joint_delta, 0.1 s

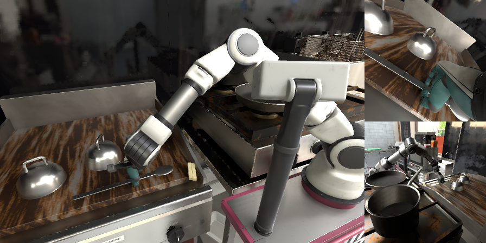R joints -47 49 43 95 -81 66 125, 534 509 -4, 0 4 -100, 100 6 0, 5, tips 18 32 107, 18 60 108, 6 44 65, -10 42 57. Camera -6 533 497, 83 -32 -46, -36 -93 -1

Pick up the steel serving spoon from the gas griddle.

R504491501515489486523495t501510495i502490495m500501497r500501498
